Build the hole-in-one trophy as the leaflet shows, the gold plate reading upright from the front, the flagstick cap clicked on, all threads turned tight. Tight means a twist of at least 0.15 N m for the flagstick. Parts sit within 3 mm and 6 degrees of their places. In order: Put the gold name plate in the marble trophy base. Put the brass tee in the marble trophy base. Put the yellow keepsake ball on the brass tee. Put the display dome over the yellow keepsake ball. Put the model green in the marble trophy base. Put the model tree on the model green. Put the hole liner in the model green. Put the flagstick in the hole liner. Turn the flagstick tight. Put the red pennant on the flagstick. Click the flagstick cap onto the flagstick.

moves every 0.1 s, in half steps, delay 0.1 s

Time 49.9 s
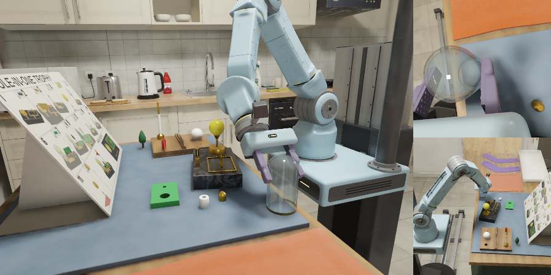C515 R528549356521566428404500471054e538456446

R498436507
R494428512500502500500
R487424525500504500500
R480424540500506500500
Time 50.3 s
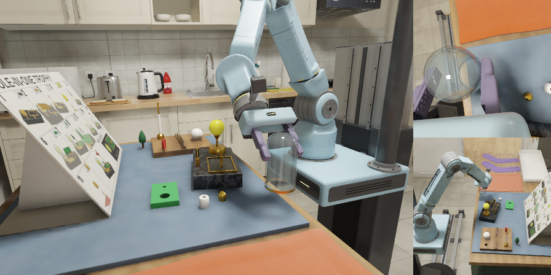C515 R528535359521566428404500472054e549448451

R467436563500508500500
R459452581500510500500
R453466596502512499500
R450474606502512499500
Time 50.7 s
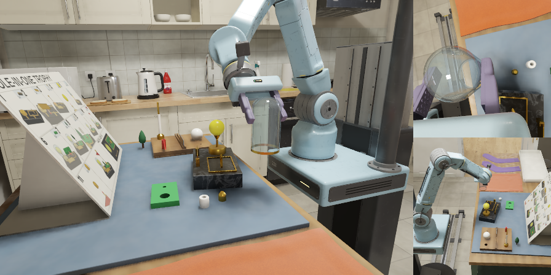C515 R520523374516567427402499479054e559442461

R450480606500512500500
R448482607500514500500
R447482605500514500500
R450482603500512500500
